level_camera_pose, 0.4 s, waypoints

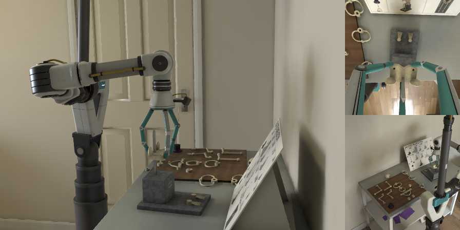R -39 313 1208, -1 100 0, -68 -1 -73, 63, tips 0 -36 199, 29 19 199, -38 21 199. Camera 485, 0 16 99, 100 3 0
R490578552499600500432499427063t500500500i500500500m500500500

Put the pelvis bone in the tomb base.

R490593552502600500432501427047t499505499i495502499m514490497
